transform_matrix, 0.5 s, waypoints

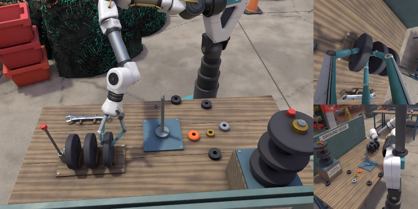R 369 -765 131, 28 -42 -86, -44 -85 27, 14, tips 0 -29 198, 3 4 199, -4 5 199. Base. Camera 982 -777 971, -63 26 -73, 39 92 -1
matrix: 0.853 -0.443 0.275 0.369 -0.307 -0.853 -0.421 -0.765 0.421 0.275 -0.864 0.131; gripper: 0.014; thumb: 0.000 -0.029 0.198; index: 0.003 0.004 0.199; middle: -0.004 0.005 0.199
base: 0.000 0.000 0.000

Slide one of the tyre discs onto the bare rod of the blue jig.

matrix: 0.829 -0.486 0.277 0.367 -0.357 -0.841 -0.408 -0.758 0.431 0.239 -0.870 0.178; gripper: 0.042; thumb: 0.000 0.004 0.188; index: -0.035 -0.020 0.174; middle: 0.033 -0.019 0.175
